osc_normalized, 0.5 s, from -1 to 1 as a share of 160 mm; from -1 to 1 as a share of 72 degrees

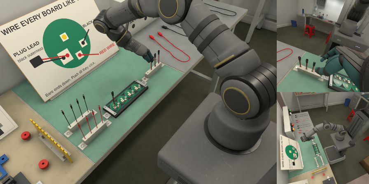R 456 -119 96, -5 -48 -88, -99 10 0, 13, tips 13 21 104, 13 57 105, 6 36 62. Base. Camera 18 404 635, 47 -49 -73, -75 -66 -4

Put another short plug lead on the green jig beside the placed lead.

[0.005, -0.106, -0.023, 0.000, 0.000, 0.000, 0.81, -0.001, 0.021, 0.000, 0.000, -0.025, 0.000, 0.000, 0.000, 0.000, 0.000, 0.000, 0.000]
